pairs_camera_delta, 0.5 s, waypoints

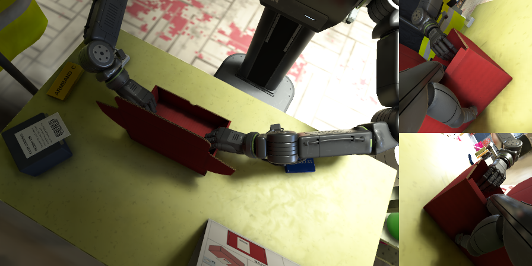R -156 -64 764, 2 58 82, 92 31 -24, 3, tips 13 34 103, 19 49 104, 3 50 104, -10 50 101, -23 52 92. L 49 36 742, -37 38 85, 83 55 12, 20, tips 13 -27 103, 18 -60 105, 3 -60 105, -11 -59 102, -23 -57 92. Base. Camera 730, 8 -34 -94

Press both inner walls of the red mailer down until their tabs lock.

R: position x=-1 y=+2 z=+2 rotation rx=-0.7 ry=+1.6 rz=+0.2 grip=-2 thumb thumb_x=+6 thumb_y=+32 thumb_z=-20 index index_x=-2 index_y=-22 index_z=-12 middle middle_x=+2 middle_y=-10 middle_z=-6 ring ring_x=+0 ring_y=-5 ring_z=-2 little little_x=+1 little_y=-5 little_z=-1 | L: position x=+1 y=+1 z=+1 rotation rx=+2.1 ry=-2.9 rz=+1.3 grip=-18 thumb thumb_x=+4 thumb_y=-17 thumb_z=-6 index index_x=-1 index_y=+15 index_z=-4 middle middle_x=+0 middle_y=+7 middle_z=-2 ring ring_x=+1 ring_y=+4 ring_z=-1 little little_x=+0 little_y=+2 little_z=+0 | base forward=+0 left=+0 turn_left=+0.0
